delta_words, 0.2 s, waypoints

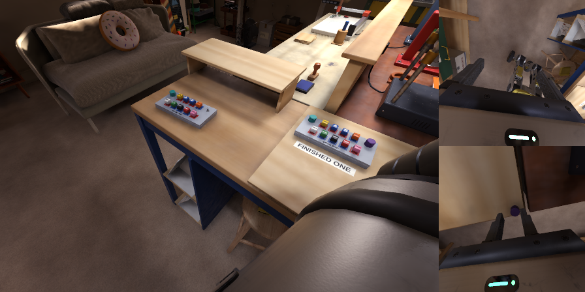R 691 380 254, -1 100 0, 64 0 77, 35. L -422 120 -64, 0 100 0, 62 0 78, 110. Base. Head -34 49. Camera 436, 0 75 66, 100 0 0

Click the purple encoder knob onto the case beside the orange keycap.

R right 9 down 8 near 1 tipright 1 L right 0 B500500500
